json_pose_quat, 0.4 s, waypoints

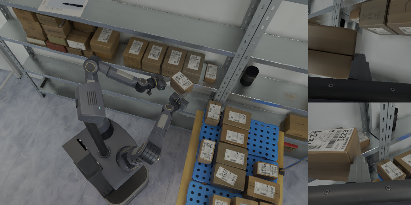R 556 -159 1257, 93 13 -34, 12 -99 -6, 0. L 563 -7 1257, 91 -23 -34, 22 97 -7, 0. Base. Camera -163 -579 2583, 35 34 -87, 73 -69 2
{"right": {"position": [0.556, -0.159, 1.257], "rotation": [0.060, -0.818, -0.032, -0.572], "gripper": 0.000}, "left": {"position": [0.563, -0.007, 1.257], "rotation": [0.568, 0.070, 0.815, -0.090], "gripper": 0.000}, "base": [0.000, 0.000, 0.000]}

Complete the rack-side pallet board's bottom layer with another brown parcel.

{"right": {"position": [0.555, -0.152, 1.258], "rotation": [0.071, -0.816, -0.041, -0.572]}, "left": {"position": [0.561, -0.015, 1.258], "rotation": [0.568, 0.079, 0.813, -0.100]}, "base": [0.004, -0.011, -0.031]}
